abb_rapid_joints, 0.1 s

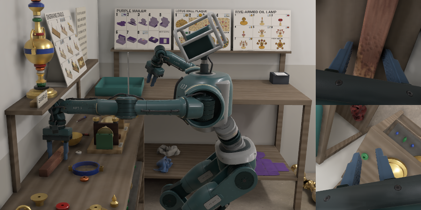R joints 108 106 -76 125 -101 109 146, 291 -522 924, 27 -34 -90, -65 63 -43, 27. L joints 94 19 -104 39 97 -86 105, 640 251 768, 1 10 -99, 100 -8 0, 54. Torso joints 206. Base. Camera 193 1871 1420, 2 -97 -25, -100 -2 1
T_ROB_R: MoveAbsJ [108.5,105.9,-76.4,124.8,-101.1,108.8,146.4], vmax, fine, tool0;
T_ROB_R: g_MoveTo 26.7;
T_ROB_L: MoveAbsJ [94.1,18.6,-104.3,39.0,96.7,-86.5,105.0], vmax, fine, tool0;
T_ROB_L: g_MoveTo 53.8;
Set_torso [206.1];
Set_base [0.0,0.0,0.0];

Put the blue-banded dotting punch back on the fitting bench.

T_ROB_L: MoveAbsJ [94.6,19.9,-104.6,41.7,96.0,-85.5,106.5], vmax, fine, tool0;
Set_base [0.0,-0.1,0.0];
